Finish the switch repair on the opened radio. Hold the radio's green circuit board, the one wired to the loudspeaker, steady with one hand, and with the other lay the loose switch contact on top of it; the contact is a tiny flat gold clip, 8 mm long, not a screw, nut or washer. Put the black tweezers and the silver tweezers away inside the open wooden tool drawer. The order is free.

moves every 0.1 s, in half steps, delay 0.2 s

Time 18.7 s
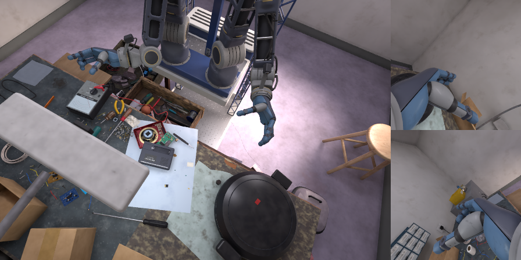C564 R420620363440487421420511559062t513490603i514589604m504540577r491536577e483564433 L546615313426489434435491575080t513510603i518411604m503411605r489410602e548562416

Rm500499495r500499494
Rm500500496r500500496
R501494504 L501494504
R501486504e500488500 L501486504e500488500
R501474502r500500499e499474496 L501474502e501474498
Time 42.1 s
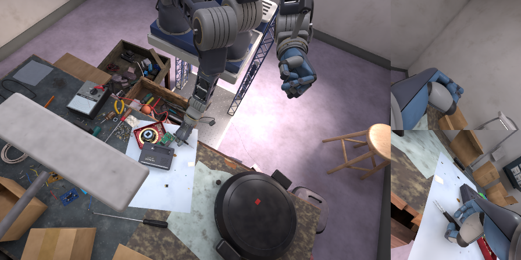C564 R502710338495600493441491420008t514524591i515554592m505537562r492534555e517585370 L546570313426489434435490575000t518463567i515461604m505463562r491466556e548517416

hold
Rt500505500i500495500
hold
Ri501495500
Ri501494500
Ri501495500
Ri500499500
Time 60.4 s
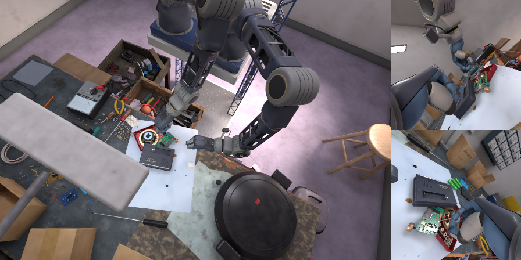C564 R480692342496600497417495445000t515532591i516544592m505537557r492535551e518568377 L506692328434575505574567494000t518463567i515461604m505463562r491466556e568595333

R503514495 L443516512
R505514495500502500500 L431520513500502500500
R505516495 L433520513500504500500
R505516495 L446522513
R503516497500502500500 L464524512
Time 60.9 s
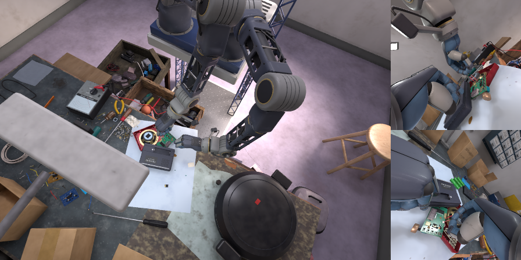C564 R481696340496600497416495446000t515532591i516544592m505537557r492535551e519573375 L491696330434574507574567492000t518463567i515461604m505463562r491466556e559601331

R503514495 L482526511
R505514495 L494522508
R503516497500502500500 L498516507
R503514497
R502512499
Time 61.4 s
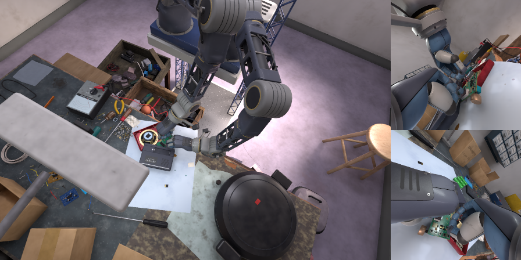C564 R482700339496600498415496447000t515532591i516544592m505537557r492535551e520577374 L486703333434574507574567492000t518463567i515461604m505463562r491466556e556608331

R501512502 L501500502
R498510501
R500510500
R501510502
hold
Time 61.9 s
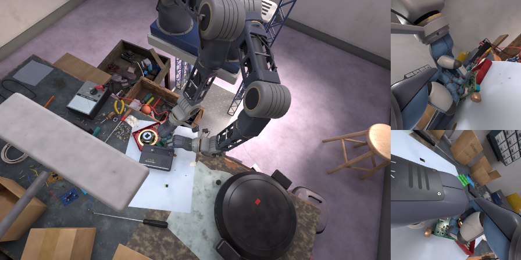C564 R482704338496600498415496448000t515532591i516544592m505537557r492535551e520581373 L486703333434574507574567492000t518463567i515460605m505463562r491466556e556608331

hold
hold
hold
hold
Li499500500
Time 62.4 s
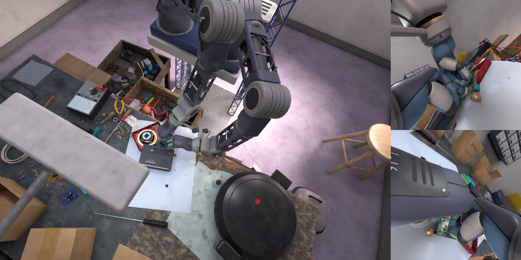C564 R482705338496600498415496448000t515532591i516544592m505537557r492535551e520582372 L486703333434575507574567492000t518463567i515460605m505463562r491466556e556608331

hold
hold
hold
hold
hold
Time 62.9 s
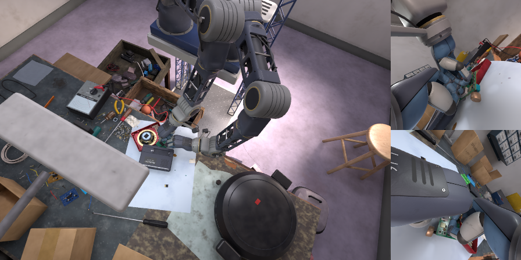C564 R482705338496600498415496448000t515532591i516544592m505537557r492535551e520582372 L486703333434575507574567492000t518463567i514459605m505463562r491466556e556608331

hold
hold
hold
hold
hold
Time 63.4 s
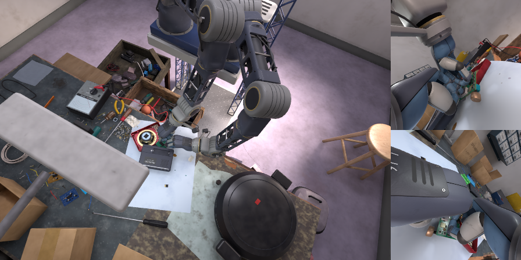C564 R482705338496600498415496448000t515532591i516544592m505537557r492535551e520582372 L486703333434575507574567492000t518463567i514459605m505463562r491466556e556608331

hold
hold
hold
Rt500501499i500500499m500500501r500499501
Rt500497499i499505499m500499504r500499503
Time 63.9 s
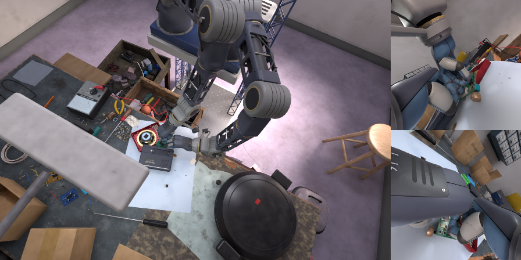C564 R482705338496600498415496448000t515532591i516544592m505537557r492535551e520582372 L486703333434575507574567492000t518463567i514459605m505463562r491466556e556608331

Rt500494500i499508500m500500505r500499504 Li500501499
Ri499507500m500500504r500499504
Li500501499
Rr500500501 Li499498501
Li499497501
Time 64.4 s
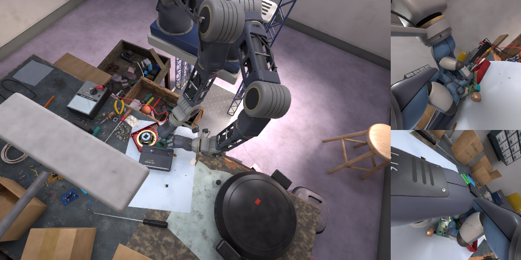C564 R482705338496600498415496448004t515527591i515552592m505537562r492534556e520582372 L486703333434574507574567492000t518463567i514460604m505463562r491466556e556608331

R499496502 Li500502500
R499482504
R500468508
R498454515
R492442525
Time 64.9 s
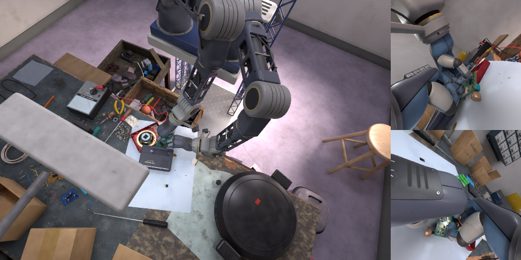C564 R482701339496600498415496448005t515526591i515552591m505537562r492534556e520578374 L486703333434575507574567492000t518463567i514460605m505463562r491466556e556608331

R484438538500494500500
R474438549502486499500 L501496502
R463442562501478498500 L503484503
R455448571501472498500 L509474504
R455452575503470497500 L524470504i500499500
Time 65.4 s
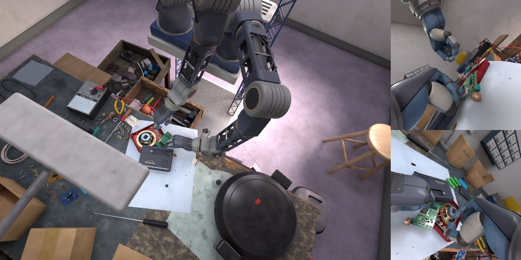C564 R477686350497600498420496440005t515526591i515552591m505537562r492534556e511561379 L486702333434575507574567492000t518463567i515461604m505463562r491466556e556607331

R459454570503470497500 L540466503
R468464557501476498500 L559462504
R477476538501484498500 L571458503
R489488520 L578456503
L578456505
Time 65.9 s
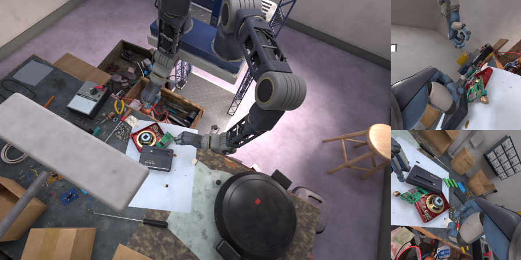C564 R467675366500600500437499423005t515526591i515552591m505537562r492534556e492549384 L499693333434575507574567492000t518463567i515460604m505463562r491466556e564596332

R499498502500500500500 L576458506
L569460503
L555466503e532472516
L538478504
L519488503
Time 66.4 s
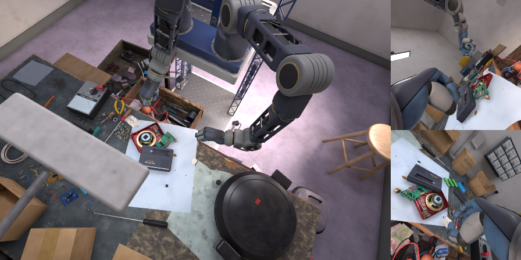C564 R467675367500600500437500422005t515526591i515552591m505537562r492534556e491548384 L518682334434575507574567492000t518463567i515460604m505463562r491466556e574585337

hold
hold
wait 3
L498500501
hold
hold
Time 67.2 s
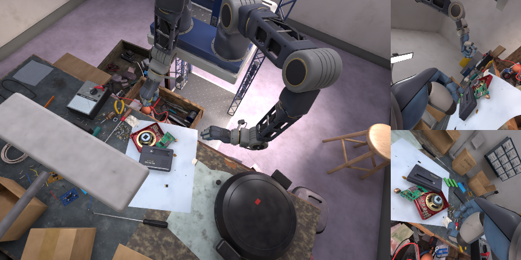C564 R467675367500600500437500422005t515526591i515552591m505537562r492534556e491548384 L521681334434575507574567492000t518463567i515460604m505463562r491466556e575584338

hold
hold
hold
hold
hold
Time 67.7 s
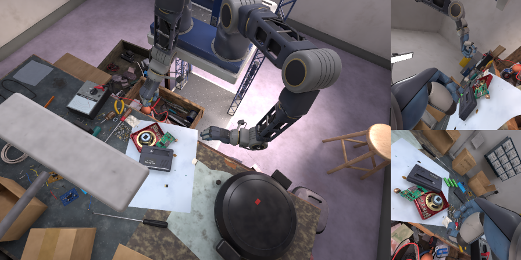C564 R467675367500600500437500422005t515526591i515552591m505537562r492534556e491548384 L520681334434575507574567492000t518463567i515460604m505463562r491466556e575584338

hold
hold
hold
hold
hold
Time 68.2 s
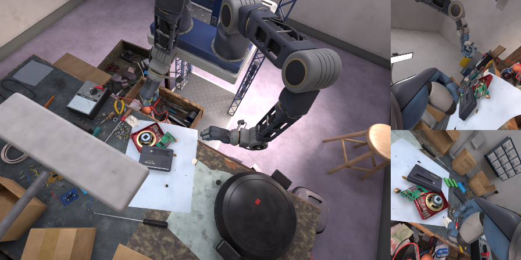C564 R467675367500600500437500422005t515526591i515552591m505537562r492534556e491548384 L520681334434575507574567492000t518463567i515460604m505463562r491466556e575584338

done
